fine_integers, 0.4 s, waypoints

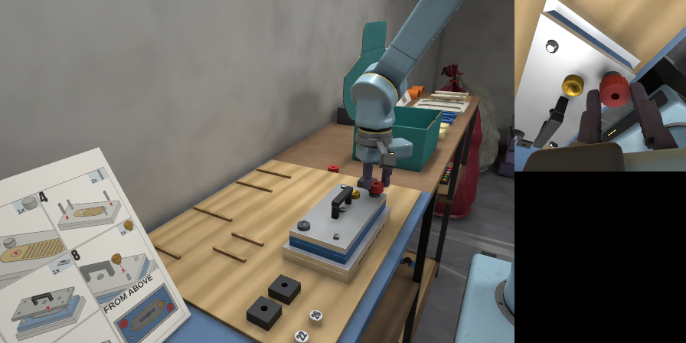R 390 -97 107, 0 1 -100, -69 -73 0, 30. Camera 194 570 432, 54 -74 -40, -82 -57 -5
38987,-9750,10667,-29129,11627,77,3027

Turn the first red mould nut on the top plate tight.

39430,-11015,10658,-20767,23588,74,2264
